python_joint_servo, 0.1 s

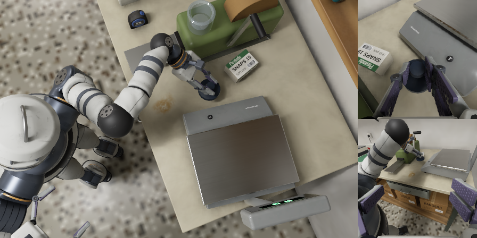R joints 158 84 100 141 141 48 8, 241 -92 1123, 31 89 -35, 92 -37 -12, 120. L joints 151 -19 -78 122 -75 83 -107, 442 410 970, 74 -3 -67, -4 -100 0, 30. Torso joints 384. Camera 473 81 1958, -8 18 -98, 91 41 0
right.servo_j([2.753, 1.458, 1.748, 2.454, 2.463, 0.837, 0.136])
right.gripper.move(0.120)
left.servo_j([2.627, -0.328, -1.355, 2.128, -1.310, 1.451, -1.861])
left.gripper.move(0.030)
torso.move(0.384)

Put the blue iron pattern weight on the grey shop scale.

right.servo_j([2.752, 1.461, 1.747, 2.455, 2.464, 0.837, 0.135])
left.servo_j([2.631, -0.335, -1.356, 2.115, -1.315, 1.451, -1.843])
left.gripper.move(0.017)
